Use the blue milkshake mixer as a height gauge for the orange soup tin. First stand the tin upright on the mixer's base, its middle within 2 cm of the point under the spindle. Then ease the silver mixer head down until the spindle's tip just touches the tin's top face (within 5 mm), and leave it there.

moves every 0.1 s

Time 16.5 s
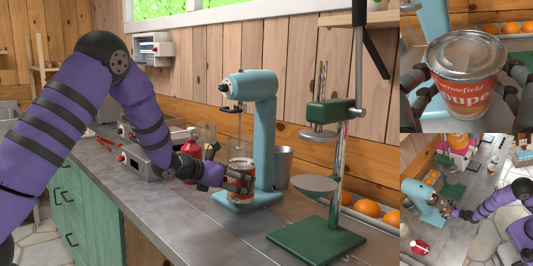C514 R529594480580536548551500414071t518456646i518543646m482544646r482457646e456506404

R501502534500494500500
R500502529
R500505521
R500509514
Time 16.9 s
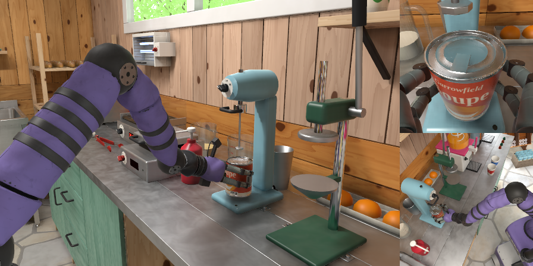C514 R529596493578536552556500417071t518456646i518543646m482544646r482457646e457511410

R501509506
R500507502t500528495i500458489m500458489r500542489
R499504500t500510499i500485499m500485499r500515499
Rt500499500i500501500m500501500r500499500
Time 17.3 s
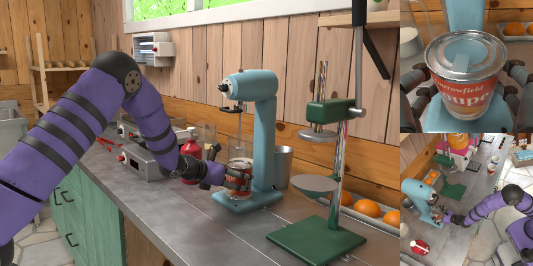C514 R529599495578536552555500417072t518456646i518544646m482544647r482456647e459514412

Rt500499500i500501500m500501500r500499500
R500500500t500499500i500501500m500501500r500499500
Rt500498500i500501500m500501500r500499500
Rt500495500i500505500m500504500r500495500
Rt500489500i500511500m500511500r500489500
hold
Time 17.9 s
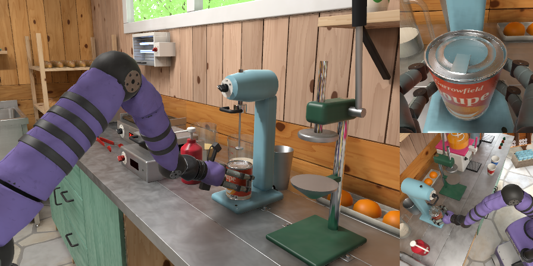C514 R529600495578536552555500417092t518446646i518554647m482554647r482447647e459514412

Ri500506500m500506500
Rt500499500
hold
hold
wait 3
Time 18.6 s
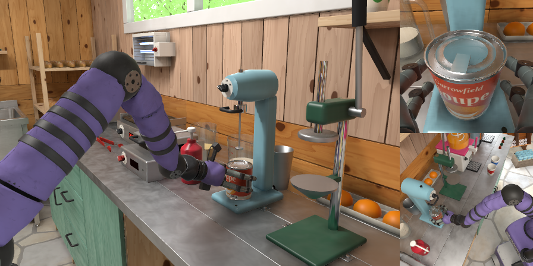C514 R529600495578536552555500417098t518443646i518557647m482557647r482443647e459514412

R492497494
R482494488
R472491482
R466488478t500504500i500497500m500498500r500503500
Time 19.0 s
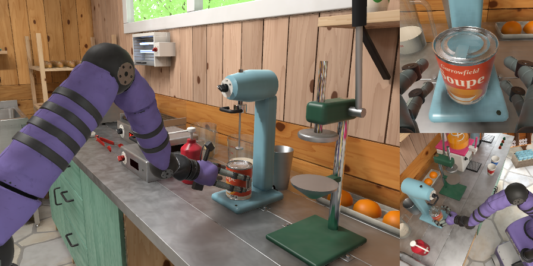C514 R522597490578536552556500417098t518443646i518557647m482557647r482443647e455509410

R465480477t500510500i500492500m500492500r500508500
R468471478500500500500t500512500i500488500m500488500r500512500
R477461484i500488500m500488500r500512500
R487454491500500499500t500505500i500488500m500488500r500512500
